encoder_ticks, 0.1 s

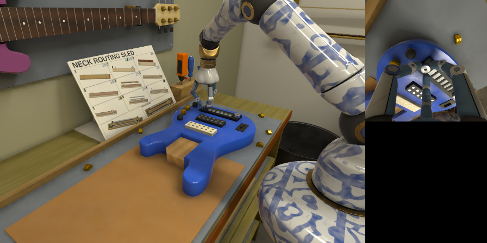R joints 5 48 -34 78 28 62 119, 558 -246 85, 1 -1 -100, -95 -30 0, 25, tips 0 -19 145, 17 9 146, -19 12 146. Torso joints 593. Base. Camera 139 558 459, 49 -75 -45, -83 -56 3
2110,2592,1657,2936,2365,2752,3396,25,0,-19,145,17,9,146,-19,12,146,593,0,0,2048

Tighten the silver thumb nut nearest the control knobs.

2148,2578,1725,2932,2307,2741,3126,29,0,-22,146,20,11,146,-19,12,146,593,0,0,2048
